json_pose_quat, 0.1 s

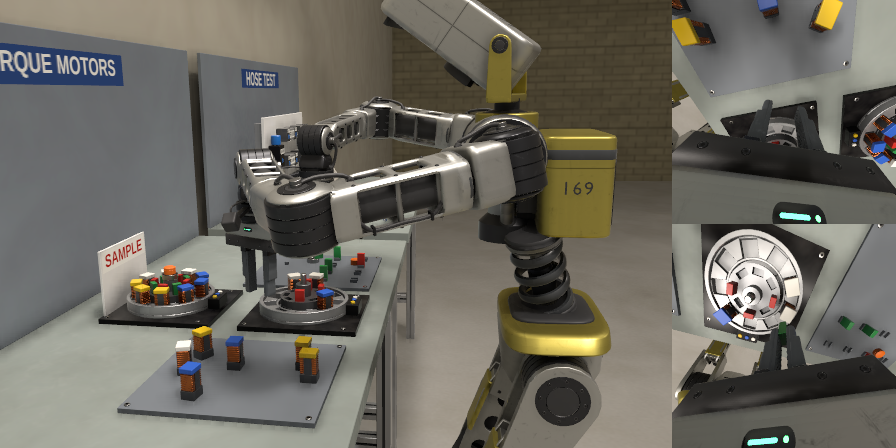R 395 -96 123, 0 -1 -100, 54 -84 1, 9. L 452 112 94, 0 -1 -100, 91 -41 1, 33. Base. Camera 116 1102 422, 19 -96 -21, -98 -19 -2
{"right": {"position": [0.395, -0.096, 0.123], "rotation": [0.004, 0.960, 0.281, -0.003], "gripper": 0.009}, "left": {"position": [0.452, 0.112, 0.094], "rotation": [0.004, 0.839, 0.545, -0.002], "gripper": 0.033}, "base": [0.000, 0.000, 0.000]}

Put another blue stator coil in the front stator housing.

{"right": {"position": [0.390, -0.052, 0.128], "rotation": [0.001, 0.946, 0.325, -0.001], "gripper": 0.000}, "left": {"position": [0.454, 0.167, 0.089], "rotation": [0.000, 0.791, 0.612, -0.001]}}
